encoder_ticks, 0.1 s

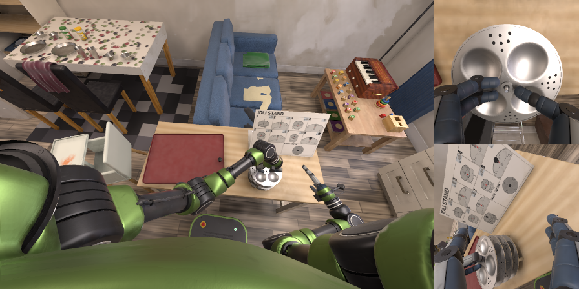R joints 66 -8 89 90 -99 56, 413 -423 175, 80 20 -57, -36 -60 -71, 126, tips 0 -75 146, 12 74 147, -12 74 147. L joints -45 22 68 32 -65 124, 439 -217 127, -1 1 -100, -7 -100 -1, 21, tips 0 20 128, 12 -18 130, -12 -19 130. Torso joints 762. Base. Camera 98 7 971, 48 7 -87, 14 -99 0
2799,1955,3055,3068,924,2688,126,0,-75,146,12,74,147,-12,74,147,1533,2296,2823,2414,1306,3460,21,0,20,128,12,-18,130,-12,-19,130,762,0,0,2048

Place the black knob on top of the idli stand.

2799,1955,3055,3068,925,2687,126,0,-75,146,12,74,147,-12,74,147,1540,2286,2881,2409,1254,3463,34,0,30,130,12,-28,131,-12,-28,131,762,0,0,2048
